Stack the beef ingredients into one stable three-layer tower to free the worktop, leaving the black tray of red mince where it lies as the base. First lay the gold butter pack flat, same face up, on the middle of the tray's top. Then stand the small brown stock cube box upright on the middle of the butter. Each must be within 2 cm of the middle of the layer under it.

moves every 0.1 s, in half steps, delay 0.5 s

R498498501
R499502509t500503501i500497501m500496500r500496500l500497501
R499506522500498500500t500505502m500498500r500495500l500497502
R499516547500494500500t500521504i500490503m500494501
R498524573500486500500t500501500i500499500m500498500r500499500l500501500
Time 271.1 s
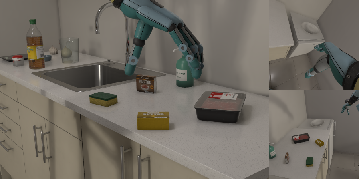C515 R512536414500600500599500485096t515488623i521606624m504606625r487607622l472604602e411437454

R499534594500476500500t500506501i500496501m500498500l500499500
R498538603500464500500t500491498i500503499
R498538603500458500500t500495499
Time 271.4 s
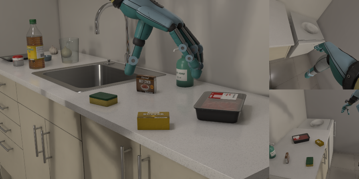C515 R512537414500600500599500485096t515488623i521605624m504606625r487606622l472603603e411437454

R499538600500454500500
R500536597500452500500
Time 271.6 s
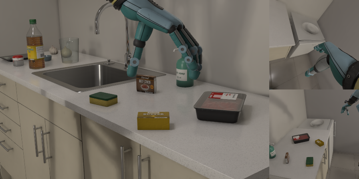C515 R512538417500600500599500486092t515495625i521601626m504603626r488602622l472602604e411437455

R500536597502452499500
R498536598502452499500
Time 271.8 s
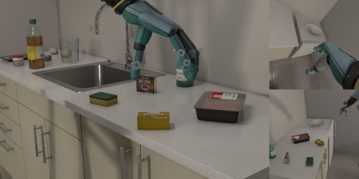C515 R512540425500600500600500492087t515497625i521597627m504601626r488602622l472601604e411436455

R498536598502452499500
R499534596500452500500
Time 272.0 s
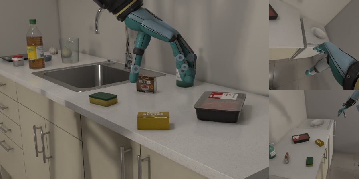C515 R512544434500600500600500504090t515494625i521598627m504601626r488602622l473598606e412437456

R499536596500454500500
R499534596500454500500
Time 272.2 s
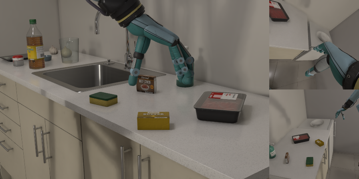C515 R512547442500600500598501518093t515492624i521599626m504601626r488602622l473598606e413437455

R498536596502454499500
R498534598502452499500
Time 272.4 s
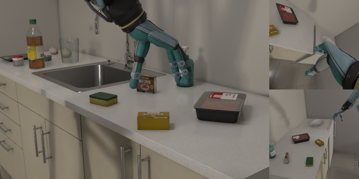C515 R512551450500600500595500532093t515492624i521599626m504601626r488602622l473598606e416438455

R498536598502452499500
R500536597500452500500
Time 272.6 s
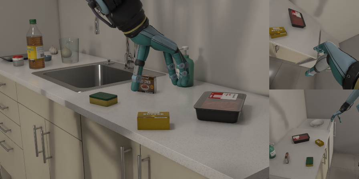C515 R512554458500600500589500545093t515492624i521599626m504601626r488602622l473598606e419438455

R499536596500454500500e558526516
R499536596500454500500e560528519
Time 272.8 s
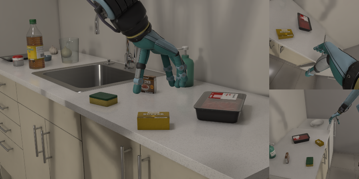C515 R512557467500600499582501557093t515492624i521599626m504601626r488602622l473598606e423440455

R498536596502454499500e560530521
R499536596502452499500
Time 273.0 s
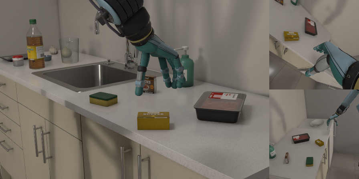C515 R512560475500600500574500568093t515492624i521599626m504601626r488602622l473598606e427441455

R499538596502452499500
R498540598500454500500
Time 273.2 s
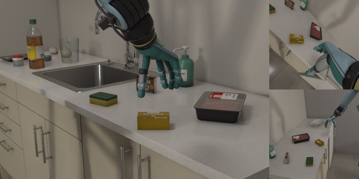C515 R512563483500600500563500578093t515492624i521599626m504601626r488602622l473598606e432443456

R498546603500456500500
R500550602499462498500
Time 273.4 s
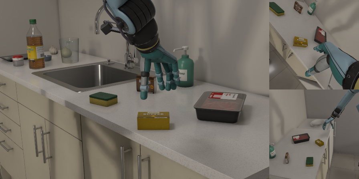C515 R512567491500600500552501586093t515492624i521599626m504601626r488602622l473598606e437445457

R499556596500472500500
R499552577502484499500
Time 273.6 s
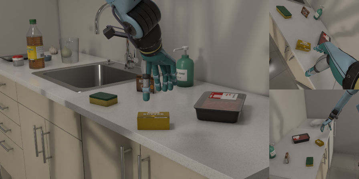C515 R512570500500600500539500592093t515492624i521599626m504601626r488602622l473598606e442448459

R499546551
R498532526
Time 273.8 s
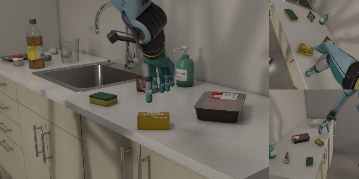C515 R512574508500600500526500597093t515492624i521599626m504601626r488602622l473598606e448451461

R498516511
hold
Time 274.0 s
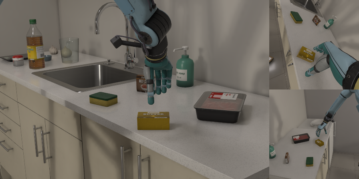C515 R512578517500600500513500599093t515492624i521599626m504601626r488602622l473598606e454455465

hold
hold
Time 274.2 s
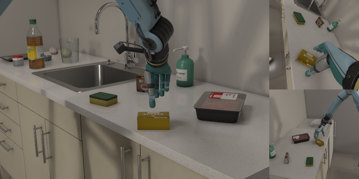C515 R512583524500600500507500600093t515492624i521599626m504601626r488602622l473598606e459460468

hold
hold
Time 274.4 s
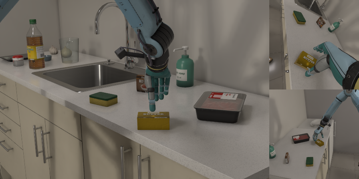C515 R512586527500600500506500600093t515492624i521599626m504601626r488602622l473598606e461462468

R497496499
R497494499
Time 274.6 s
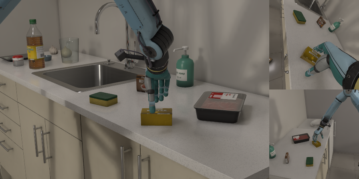C515 R512587528500600500506500600093t515492624i521599626m504601626r488602622l473598606e462463468

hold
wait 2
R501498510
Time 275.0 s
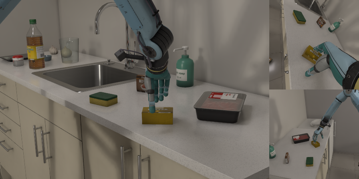C515 R512587528500600500506500600093t515492624i521599626m504601626r488602622l473598606e462463468

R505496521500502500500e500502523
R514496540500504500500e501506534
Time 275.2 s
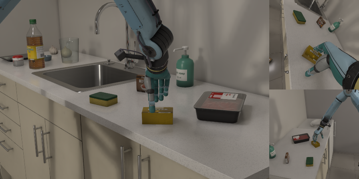C515 R512587528500600500507500600093t515492624i521599626m504601626r488602622l473598606e462462468

R518494551499506498500e502508537
R517494549
R513494538500504500500
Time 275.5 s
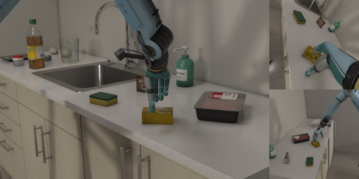C515 R512587528500600500507500600093t515492624i521599626m504601626r488602622l473598606e462462468

R506496523
R501498510500502500500
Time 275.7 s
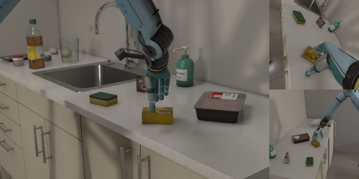C515 R513587529500600500507500600093t515492624i521599626m504601626r488602622l473598606e462463469

hold
R498498501
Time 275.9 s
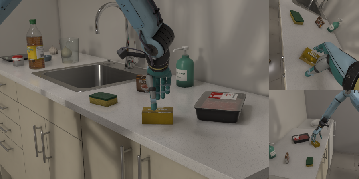C515 R514586533500600500508500600093t515492624i521599626m504601626r488602622l473598606e462463473

hold
Rt500502500i500504499m500499500r500499500l500497501
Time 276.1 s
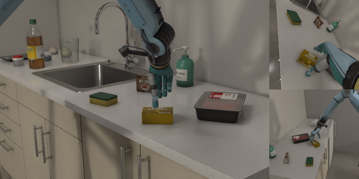C515 R516586537500600500510500600093t515492624i521599626m504601626r488602622l473598606e462464475

R497506499t500505500i500500499m500496500r500495500l500494503
R497516499
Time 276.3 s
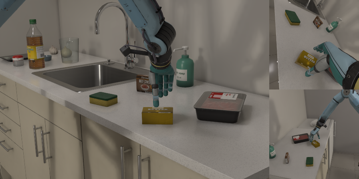C515 R516586538500600500510500599093t515492624i521599626m504601626r488602622l473598606e463464476

R497530499t500504500i500497500m500496500r500495500l500495501
R498540501t500505500i500496500m500495500r500495500l500496501
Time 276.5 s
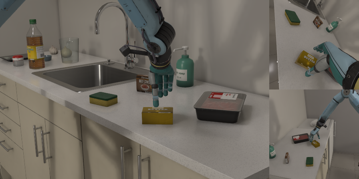C515 R516586538500600500510500599093t515492624i521599626m504601626r488602622l473598606e462464476

R498548501i500496500r500495500l500494501
R498550501t500504500i500496500m500495500r500495500l500494500
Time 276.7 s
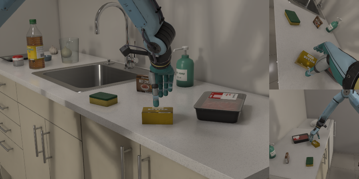C515 R516586538500600500510500599092t515494624i521601626m504601626r488602622l473595607e463464476

R497542499t500504500i500497500m500495500r500495500l500495500
R499532498t500504500i500496500m500495500r500495500l500496500
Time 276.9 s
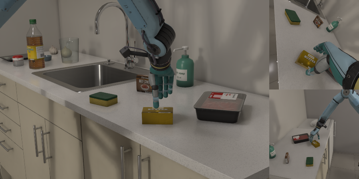C515 R516588538500600500510500599086t515497624i521599626m504598626r488598622l473591608e463465476

Rt500504500m500495500r500495500l500496500
Rt500504500i500497500m500495500r500495500l499500500
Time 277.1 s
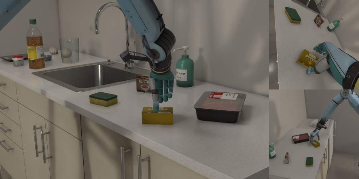C515 R516591538500600500510500599081t515500625i521596626m504595625r488595622l473588609e465467475

Rt500504500i500497500m500495500r500495500l500501500
Rt500504500i500496500m500495500r500495500
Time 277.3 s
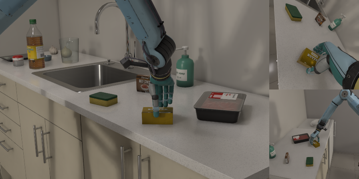C515 R516596538500600500510500599076t515502625i521594626m504592625r488592622l473583609e468470475

Rt500504500m500495500r500495500
R498498501t500499500i500496500m500495500r500495500
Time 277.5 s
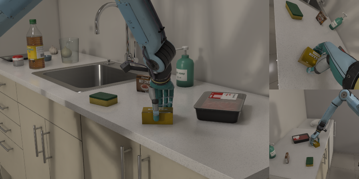C515 R516599538500600500510500599071t515505625i521591626m504589625r488588622l473582609e470472474

Ri500496500m500500499r500501500
Ri500496500m500501500r500501500
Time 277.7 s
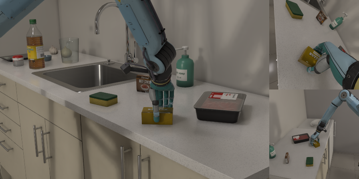C515 R516599538500600500510500599066t515507624i521590626m504586626r488585622l472581609e471473474

Ri500496500
Ri500496500
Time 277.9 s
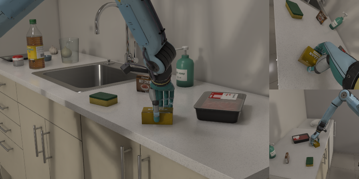C515 R516599538500600500510500599062t515508624i521587626m504583626r488582622l473582609e471473473

Ri500501500
Rt500505500i500499500m500498500r500499500
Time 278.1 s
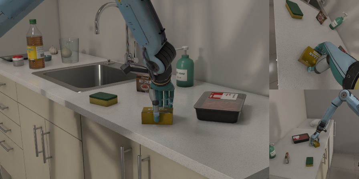C515 R516599538500600500510500599061t515507624i521585626m504581626r488580622l473582609e471473473

Rt500510500i500497500m500497500
Rt501513499i500494499m500497499r500498500
Rm500497499
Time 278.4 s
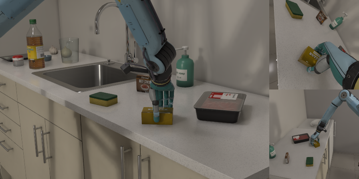C515 R516599538500600500510500599061t515507624i521583626m504583625r488582622l473582609e471473474

R498496501t500512499i500492499m500495499
R498484501r500498500
R500468500
R507444502
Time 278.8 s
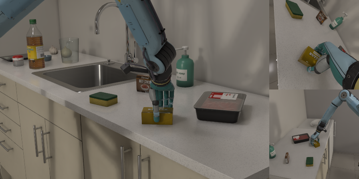C515 R516599538500600500510500599059t515508625i521582626m504582626r488582622l473582609e471473474

R517428505500502500500e459460523
R529418511500508500500
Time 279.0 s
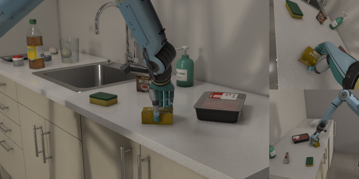C515 R516599538500600500510500599057t515510624i521582625m504582625r488581622l473582609e471473473

R546420516500516500500
R564430520500524500500
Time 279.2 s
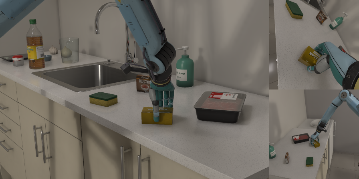C515 R516599538500600500510500599057t515510624i521581625m504581625r488581622l473582609e471473474

R581442525500528500500
R595456530500532500500
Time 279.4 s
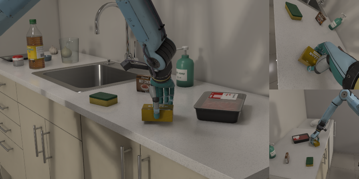C515 R517595538500600500510500599057t515510624i521581625m504581625r488581622l473582609e469470474

R607470533499534498500
R616484534499536498500
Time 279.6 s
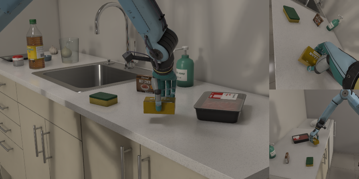C515 R519589539500600500512500599057t515510624i521581625m504581625r488581622l473582609e465467476

R618494535499536498500e531556563
R620500534501536497500e534566567
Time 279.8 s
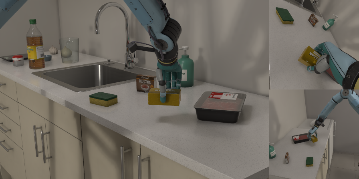C515 R524583540500600500518500598057t515510624i521581625m504581625r488581622l473582609e463465479

R618506535501534497500
R609514532501528497500
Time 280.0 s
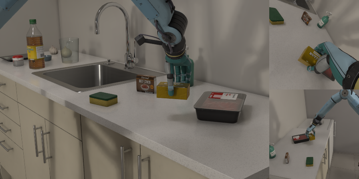C515 R532579543499600500527500596057t515510624i521581625m504581625r488581622l473582609e463466482

R592522527499520498500
R566526519499512498500
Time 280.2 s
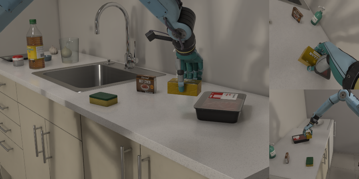C515 R542577546500600500537500593057t515510624i521581625m504581625r488581622l473582609e465469487

R540526511
R518516504
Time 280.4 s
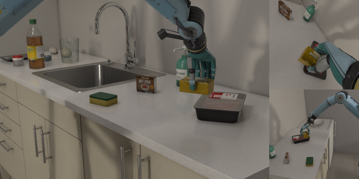C515 R552577549499600500546500589057t515510624i521581625m504581625r488581622l473582609e468475493

hold
hold
